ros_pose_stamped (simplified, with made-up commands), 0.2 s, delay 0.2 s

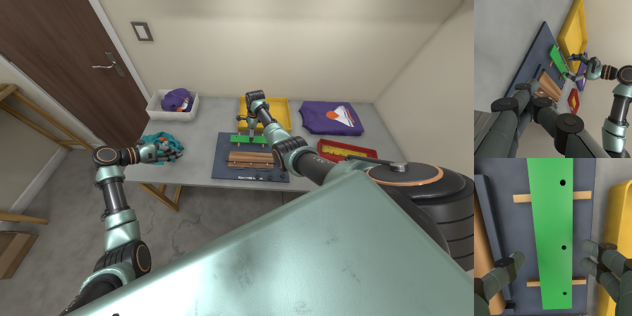R 612 -346 874, 0 0 -100, 88 -47 0, 63, tips 0 -41 146, 12 39 147, -12 39 147. L 573 36 1008, 18 -85 -50, 10 -49 87, 0, tips 0 -25 139, 12 -25 157, -12 -20 155. Base. Camera 117 -30 1554, 48 -23 -85, -42 -91 0
right_pose: {position: {x: 0.6122, y: -0.3463, z: 0.8739}, orientation: {x: 0.858, y: 0.513, z: 0.001, w: 0.001}}
right_gripper: {position: 0.0627}
right_thumb: {thumb_x: 0.0000, thumb_y: -0.0407, thumb_z: 0.1457}
right_index: {index_x: 0.0115, index_y: 0.0389, index_z: 0.1466}
right_middle: {middle_x: -0.0115, middle_y: 0.0393, middle_z: 0.1468}
left_pose: {position: {x: 0.5726, y: 0.0363, z: 1.0077}, orientation: {x: 0.861, y: 0.090, z: 0.052, w: 0.498}}
left_gripper: {position: 0.0000}
left_thumb: {thumb_x: 0.0000, thumb_y: -0.0254, thumb_z: 0.1390}
left_index: {index_x: 0.0115, index_y: -0.0249, index_z: 0.1569}
left_middle: {middle_x: -0.0115, middle_y: -0.0201, middle_z: 0.1550}
base: {forward: 0.0000, left: 0.0000, turn_left: 0.000}

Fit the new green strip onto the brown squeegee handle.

right_pose: {position: {x: 0.6133, y: -0.3497, z: 0.8408}, orientation: {x: 0.859, y: 0.512, z: 0.001, w: 0.002}}
right_gripper: {position: 0.0630}
right_thumb: {thumb_x: 0.0000, thumb_y: -0.0410, thumb_z: 0.1450}
right_index: {index_x: 0.0115, index_y: 0.0392, index_z: 0.1467}
right_middle: {middle_x: -0.0115, middle_y: 0.0399, middle_z: 0.1469}
left_pose: {position: {x: 0.5725, y: 0.0361, z: 1.0078}, orientation: {x: 0.861, y: 0.090, z: 0.052, w: 0.498}}
left_thumb: {thumb_x: 0.0000, thumb_y: -0.0330, thumb_z: 0.1320}
left_index: {index_x: 0.0115, index_y: -0.0183, index_z: 0.1564}
left_middle: {middle_x: -0.0115, middle_y: -0.0141, middle_z: 0.1545}
base: {forward: 0.0000, left: -0.0002, turn_left: 0.000}
